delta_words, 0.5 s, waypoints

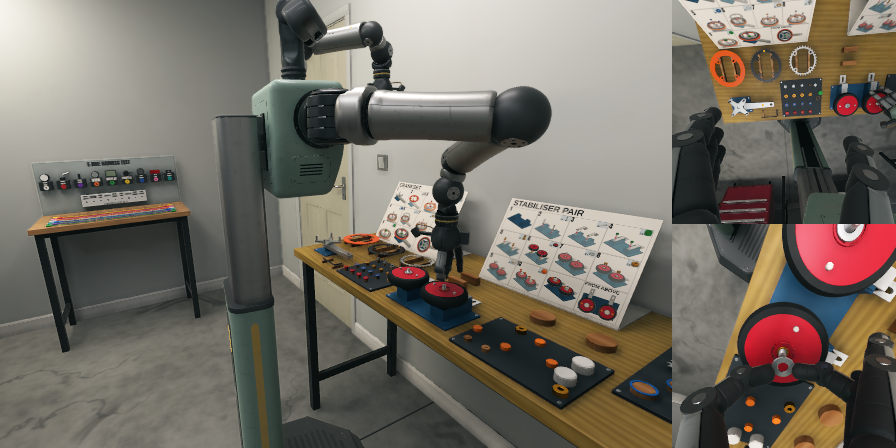R 279 382 906, 1 100 0, 50 0 86, 16, tips 0 -18 129, 23 91 138, 0 15 130, -23 82 143. L 166 -34 1352, 0 100 0, 36 0 -93, 126, tips 0 76 145, 23 -74 147, 0 -74 147, -23 -74 147. Base. Camera 495, -1 24 97, 100 3 0

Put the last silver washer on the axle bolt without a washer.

R right 1 down 16 near 1 tipnear 1 close 15t500503498i500500500m500495498r500500500 L away 1 B500500500
